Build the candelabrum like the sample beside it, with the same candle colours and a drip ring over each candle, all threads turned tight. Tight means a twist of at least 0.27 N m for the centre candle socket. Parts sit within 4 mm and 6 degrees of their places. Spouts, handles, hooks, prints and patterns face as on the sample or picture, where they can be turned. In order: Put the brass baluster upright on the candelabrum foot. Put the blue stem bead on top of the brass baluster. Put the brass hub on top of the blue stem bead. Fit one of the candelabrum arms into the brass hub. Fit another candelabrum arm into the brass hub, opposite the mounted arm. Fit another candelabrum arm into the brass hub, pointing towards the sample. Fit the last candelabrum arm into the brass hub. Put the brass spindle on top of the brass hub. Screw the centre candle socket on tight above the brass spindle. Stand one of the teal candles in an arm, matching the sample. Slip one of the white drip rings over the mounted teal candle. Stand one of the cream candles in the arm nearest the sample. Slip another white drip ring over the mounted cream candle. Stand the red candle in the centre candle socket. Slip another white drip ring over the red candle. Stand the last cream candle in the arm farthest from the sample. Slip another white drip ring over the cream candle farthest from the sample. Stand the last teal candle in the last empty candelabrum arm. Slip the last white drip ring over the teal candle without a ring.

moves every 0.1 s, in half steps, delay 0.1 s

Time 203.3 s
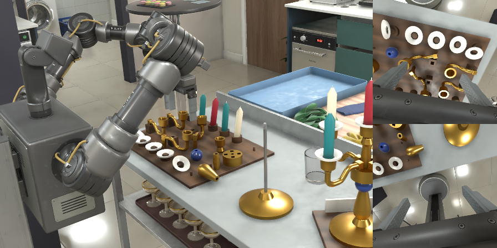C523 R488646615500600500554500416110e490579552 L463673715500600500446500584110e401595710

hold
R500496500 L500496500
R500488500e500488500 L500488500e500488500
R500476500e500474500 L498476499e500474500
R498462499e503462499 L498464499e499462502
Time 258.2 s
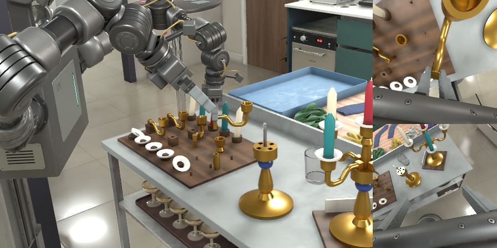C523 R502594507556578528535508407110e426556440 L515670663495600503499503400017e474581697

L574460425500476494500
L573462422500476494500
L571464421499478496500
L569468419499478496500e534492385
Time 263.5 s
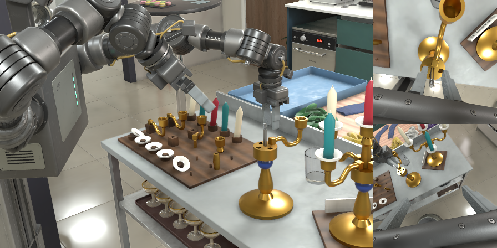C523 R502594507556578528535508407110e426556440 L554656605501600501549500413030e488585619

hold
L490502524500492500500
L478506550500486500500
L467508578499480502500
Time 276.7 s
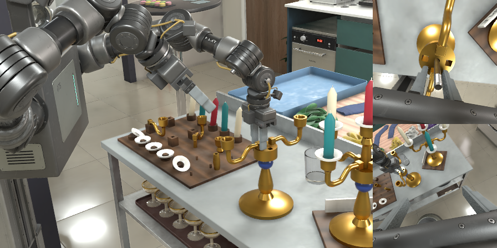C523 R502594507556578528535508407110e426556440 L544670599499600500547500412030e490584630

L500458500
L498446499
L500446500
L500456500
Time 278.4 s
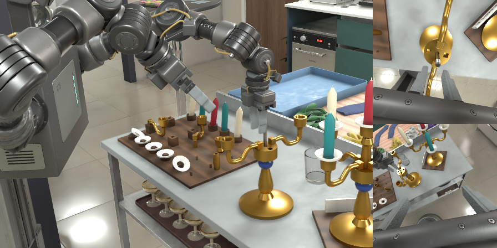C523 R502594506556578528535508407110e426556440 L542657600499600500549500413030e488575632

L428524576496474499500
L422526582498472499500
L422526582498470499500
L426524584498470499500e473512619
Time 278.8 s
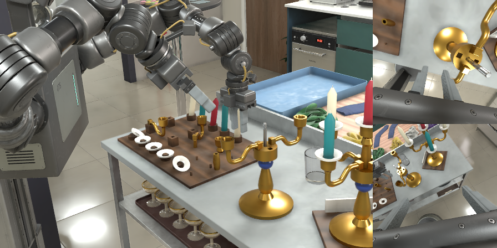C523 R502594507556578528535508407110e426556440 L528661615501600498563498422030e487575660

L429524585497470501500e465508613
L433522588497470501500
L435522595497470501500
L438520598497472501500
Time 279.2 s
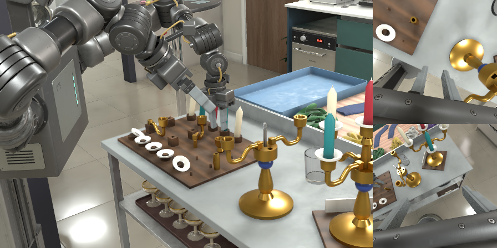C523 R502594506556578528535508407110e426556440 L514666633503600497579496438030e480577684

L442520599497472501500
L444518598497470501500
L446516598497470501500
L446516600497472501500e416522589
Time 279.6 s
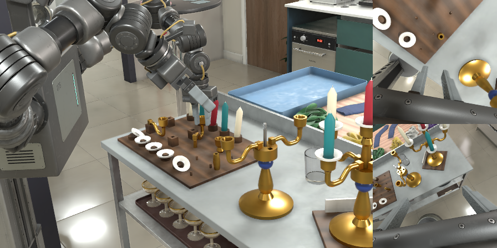C523 R502594507556578528535508407110e426556440 L501671654503600495590495457030e468582705

L446516600496472501500e410524581
L446516598496470501500e406528573
L446518600497470501500
L447518601497472501500
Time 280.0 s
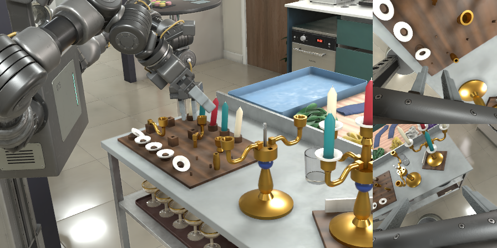C523 R502594507556578528535508407110e426555440 L490674675504600493597494477030e449588723

L447516601497472501500
L447516601497470501500
L447516601497470501500
L446516600497472501500
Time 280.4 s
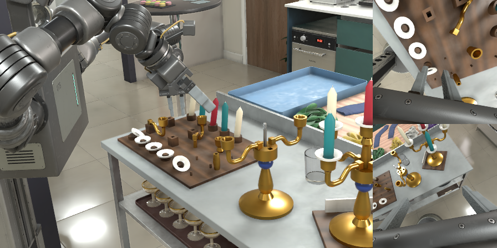C523 R502594507556578528535508407110e426556440 L479678696505599491600494498030e427597735

L450516593497474501500
L464514568497480501500
Re500500500 L478508543500486500500e463510503
L487502529500490500500e476500503
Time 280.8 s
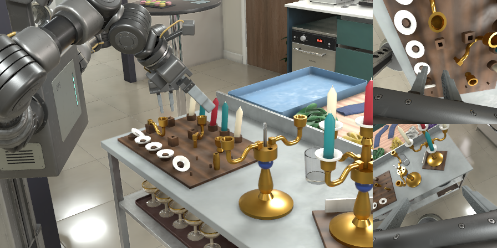C523 R502594507556578528535508407110e426556440 L469681714506599489598495517030e408606739

L487502527502492501500e477500501
L487502527500492500500e480502504
L485504527500492500500e482502503
L485506527500492500500e480500502
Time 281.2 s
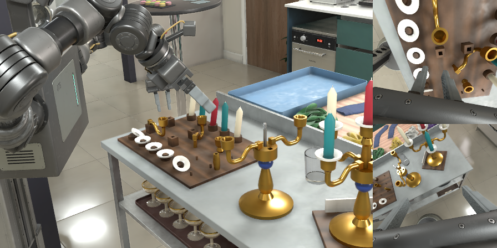C523 R502594507556578528535508407110e426556440 L466681720507599490597496523030e403607739

L476508543497488501500e472498502
Re499498502 L463512570496480501500e458492500
L452516592496474501500e448484498
Re499498502 L445516602497470501500e457476497
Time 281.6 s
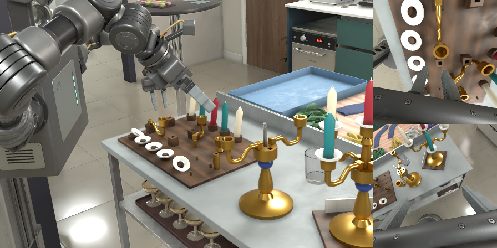C523 R502594507556578528535508407110e426555440 L460684732507599488594497535030e394605739

Re499498502 L445516602496470501500e470470497
L446520598495472503500e484472497
L459524577497478501500e497482497
L479534546500486500500
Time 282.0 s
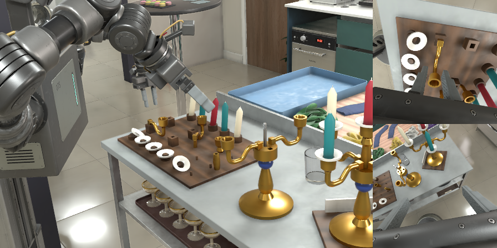C523 R502594507556578528535508407110e426555440 L450687751509599486586500551030e390601739

L492532518502494501500
L497518503
L498504499
L500500500500500500500
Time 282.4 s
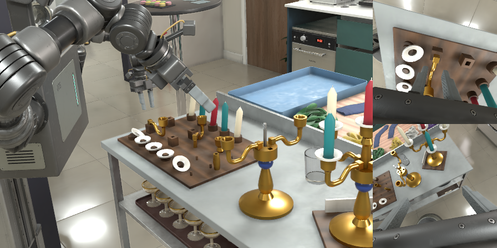C523 R502594507556578528535508407110e426555440 L447693757509599487582500557030e391600739

hold
hold
hold
hold
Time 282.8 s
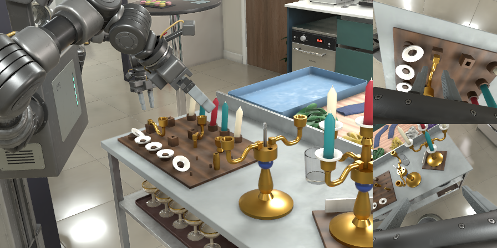C523 R502594507556578528535508407110e426555440 L447693757509599487582500557030e391600739

L501498498
hold
hold
hold
L502518501
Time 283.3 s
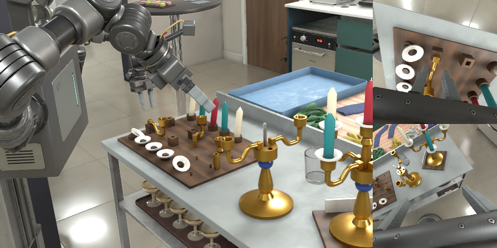C523 R502594507556578528535508407110e426555440 L447693757509599487582500557030e391600739

L502536501
L503548499
L503552497
L503548497
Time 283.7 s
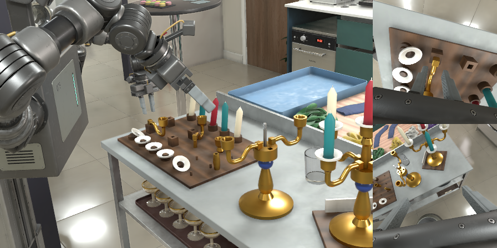C523 R502594507556578528535508407110e426555440 L447699757509599487582500557030e393602739

L501538498
L501528498
L501524498
hold
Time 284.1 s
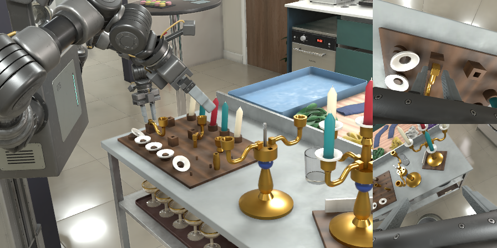C523 R502594507556578528535508407110e426555440 L448708757509599487582500557030e397604739

hold
L500500500
L500500500500500500480
hold
hold
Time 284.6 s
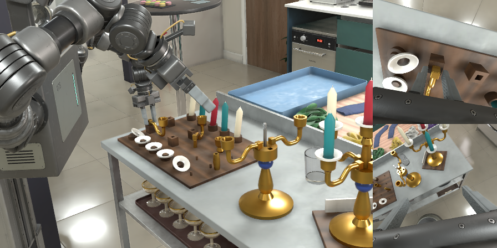C523 R502594507556578528535508407110e426555440 L448709757509599487582500557030e398604739

hold
hold
hold
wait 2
L501476498
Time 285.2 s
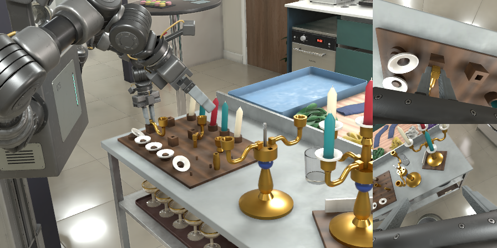C523 R502594507556578528535508407110e426555440 L448709757509599487582500557017e398604739

L501452498
L502434494
L506432487
L521442460499500497500
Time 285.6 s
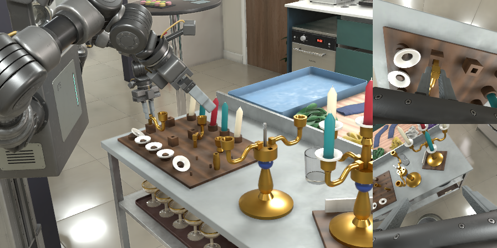C523 R502594507556578528535508407110e426555440 L448701756508599487582500557017e395602739

L538456432
L550464413498502499500
L556468407
L557468405
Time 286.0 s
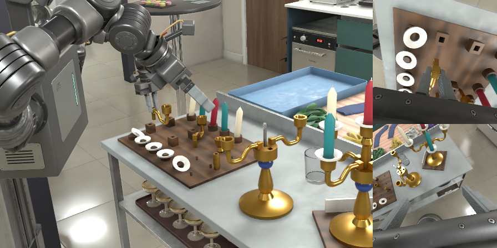C523 R502594507556578528535508407110e426555440 L455691744509599487583500556017e393601739

L556468402498502499500
L553468403
L555468404496502499500
L555466404
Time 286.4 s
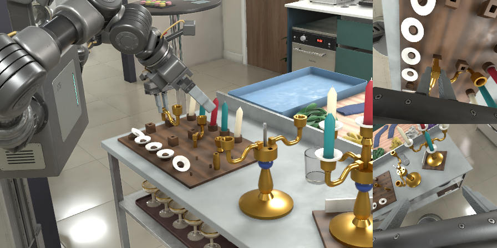C523 R502594507556578528535508407110e426555440 L468684722509599487583500556017e405604739

L555468404498502499500
L557468405
Re500500500 L555468404498502499500e589500482
Re500500500 L556466402e591482476
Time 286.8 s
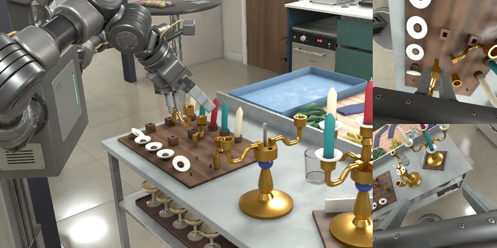C523 R502594507556578528535508407110e426555440 L478678705509599486584500555017e417607738

L555464404498502499500e591474470
L553468403498504499500e591466463
L555468404e591456457
L555466404498502499500e586446453
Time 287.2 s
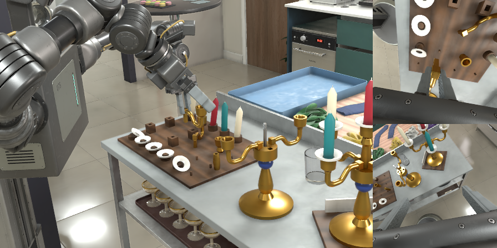C523 R502594507556578528535508407110e426555440 L490672684509599486585500553017e437602731

L555466404e582438446
L555466404498502499500e579430435
L555466404e575430427
L555466404498502499500e569444425
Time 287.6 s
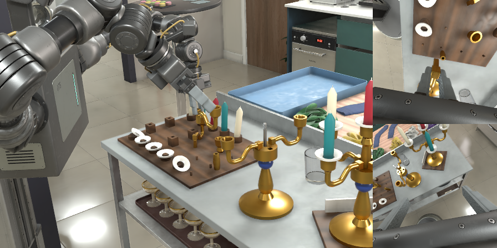C523 R502594507556578528535508407110e426555440 L501665665509599485585500552017e455589719

L555466404e566460424
L555468406496502499500e560472422
L555468404497502497500
L555468406499502497500
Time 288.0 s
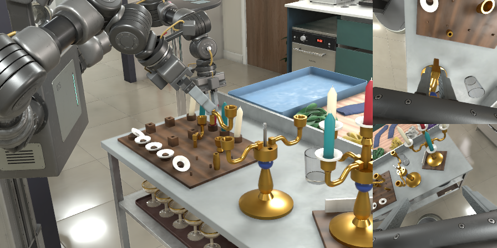C523 R502594507556578528535508407110e426555440 L513659644508598485586501551017e470579702

L553466403
L553466405498502499500
L555468404
L555468404499502497500e532478397
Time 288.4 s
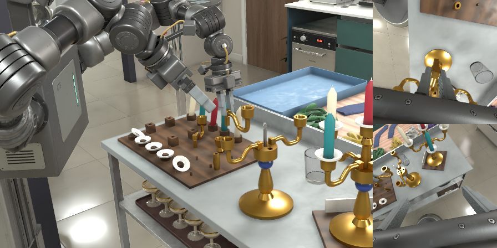C523 R502594507556578528535508407110e426555440 L524652625508598484586501550017e480575683

L555468406499502497500e525478393
L555466406e515470385
L555472410499502497500e510478382
L562498429499502497500e511504390
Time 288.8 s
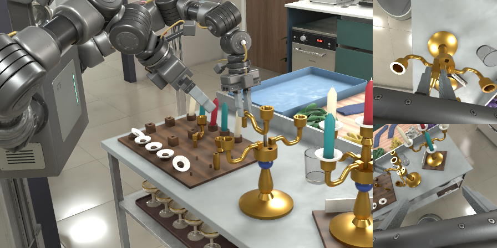C523 R502594507556578528535508407110e426555440 L536646605508598484587501549017e486571659

L566532456
L560558489499502497500
L546566514
L526558523
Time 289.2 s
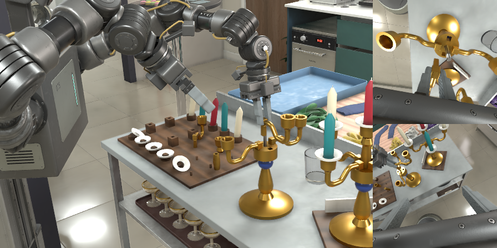C523 R502594506556578528535508407110e426555440 L550652594508598483588500547017e490578638

L510544516
L501522504
hold
hold
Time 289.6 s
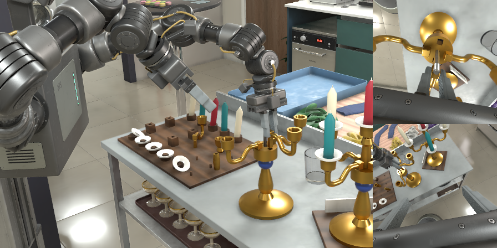C523 R502594507556578528535508407110e426555440 L552660597509598483588500547017e491582638

hold
L501498503
L501498503496500499500
L500498500494498498500
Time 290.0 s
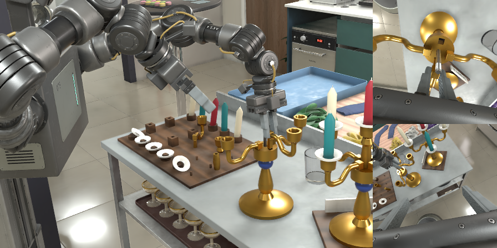C523 R502594506556578528535508407110e426555440 L552660596509598483588500547017e491582638

L498500499
L498504499
L499506497
L501508498
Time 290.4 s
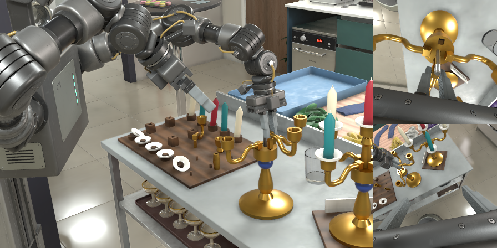C523 R502594507556578528535508407110e426555440 L552661596510598481588501548016e491583640

L500506500
hold
hold
L500498500
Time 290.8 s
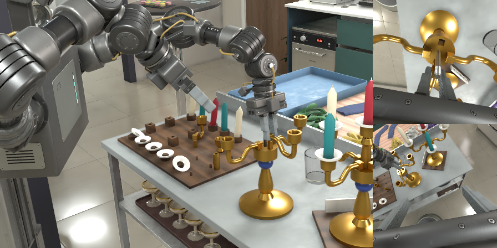C523 R502594507556578528535508407110e426555440 L552662596510598481588501548016e491584640

hold
L500502500
L500518500
L500532500
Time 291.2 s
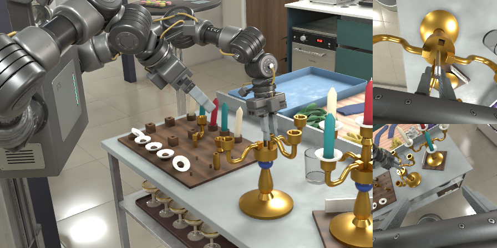C523 R502594507556578528535508407110e426555440 L552663596510598481588501548016e491584640

L500534500
L500526500
L498514499
hold
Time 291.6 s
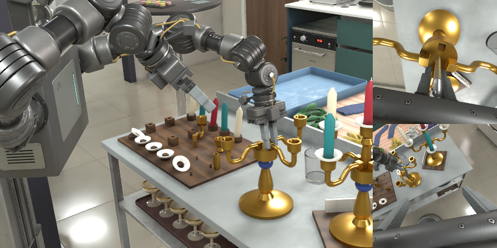C523 R502594507556578528535508407110e426555440 L552669596510598481588501548017e492588640

L500502500
hold
hold
L500502500500500500513
hold
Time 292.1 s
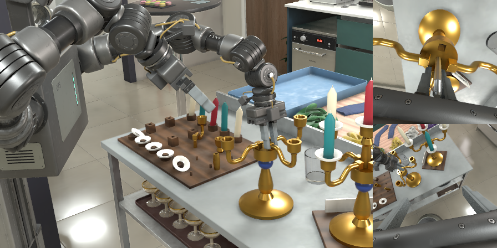C523 R502594507556578528535508407110e426555440 L552669596510598481588501548016e492588640

hold
hold
L500496500
L500482500
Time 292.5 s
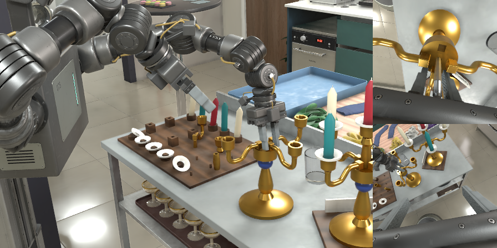C523 R502594507556578528535508407110e426555440 L552670596510598481588501548030e492589640

L500464500
L500450500
L498444499
L498452499
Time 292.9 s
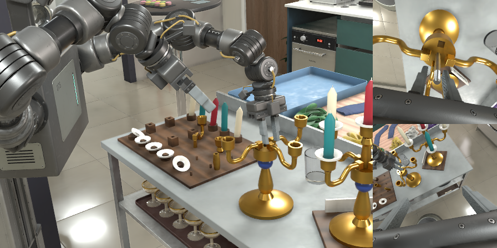C523 R502594507556578528535508407110e426555440 L552663596510598481588501548030e492585640

L497466501
L499484502
hold
hold
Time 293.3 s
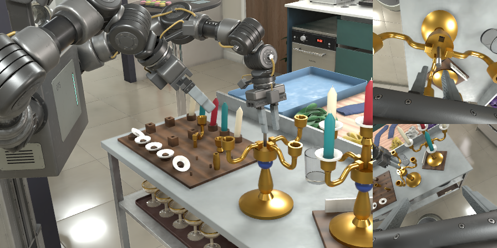C523 R502594507556578528535508407110e426555440 L552656596510598481588501548030e490580640

L500500500
hold
hold
hold
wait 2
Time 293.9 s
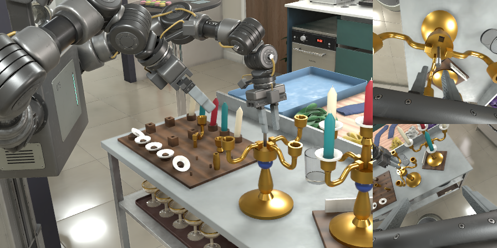C523 R502594507556578528535508407110e426555440 L552656596510598481588501548030e490581639

L497472503500504500500
L495446509502508501500
L484428531503516499500
L471430554504520499500
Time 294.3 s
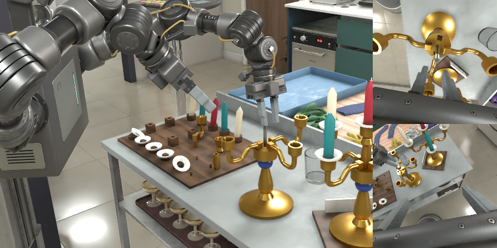C523 R502594507556578528535508407110e426555440 L552649597509598482590500544030e489577639

L458454581504520499500
L451488598504518501500e477468608
L450510608504518501500e474482616
L450518606504518501500e472492611
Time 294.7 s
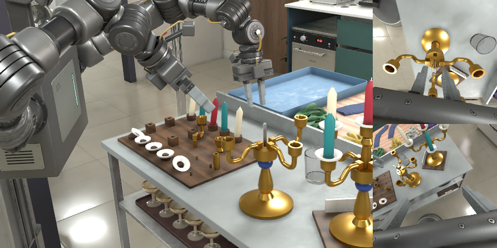C523 R502594507556578528535508407110e426555440 L543641614507598483595498531030e485568656

L449518602502518501500e469498606
L451520598502516501500e465502598
L450524600504516501500e463506591
L449528602504516501500e461508586
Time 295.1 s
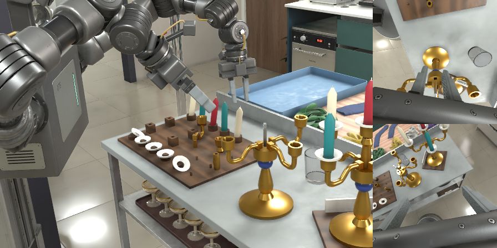C523 R502594507556578528535508407110e426555440 L533646636505599485598498519030e479567679

L450532600503516503500
L450538600503516503500
L453542596504516501500
L454546594502518501500
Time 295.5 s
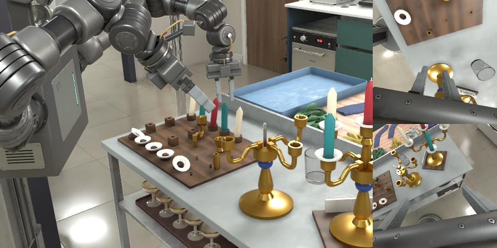C523 R502594507556578528535508407110e426555440 L522653657502599486600499507030e470570696

L455550591502518501500
L453556590504516501500
L455560591504516501500
L455560589502516501500
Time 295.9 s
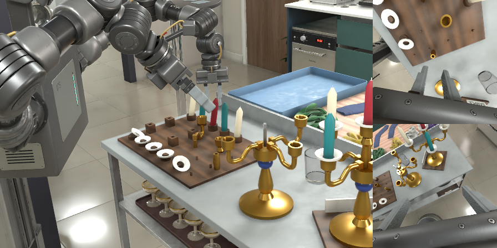C523 R502594507556578528535508407110e426555440 L513664676501599488600499495030e461576710

L458562587502516501500
L458562587502516501500e459550544
L456560587504516501500e458554541
L457560585504516501500e460550536
